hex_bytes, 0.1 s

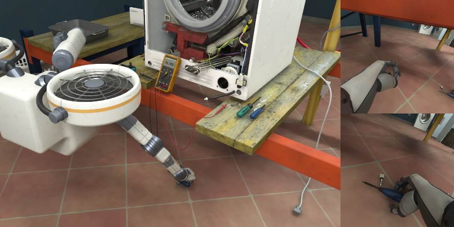R 79 1221 1260, -21 95 24, 73 -1 68, 44, tips 15 17 125, 24 77 125, 7 77 125, -10 40 66, -21 39 59. L -364 982 1415, 71 69 -8, -20 9 -98, 0, tips 33 -78 94, 28 -110 122, 6 -40 64, -10 -38 59, -22 -38 55. Camera 1238, 1 53 85, 100 -1 0

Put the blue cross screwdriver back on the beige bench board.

800800800800800800A0F7FF81F8008007E88008007DE7FF800800800800800800800800800800800800FFF800800800800800800800800800800800800800800800
